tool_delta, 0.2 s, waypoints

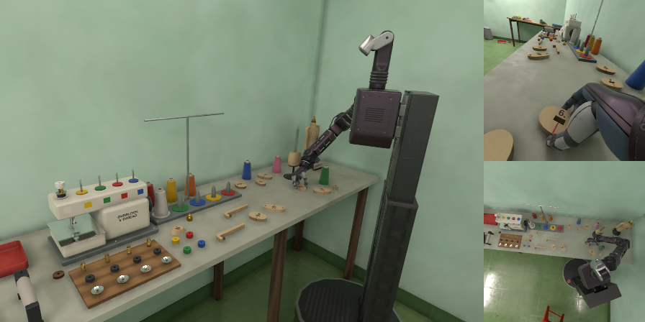R 344 612 1509, 13 87 -48, -95 -3 -30, 32, tips 12 4 105, 12 61 106, 5 36 62, -8 34 55, -18 33 50. Base. Camera 625, 1 30 95, 100 -5 0

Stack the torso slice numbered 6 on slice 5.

R500500500500500500484t501518499i502485496m500500497r500500498l501500498 B500500500
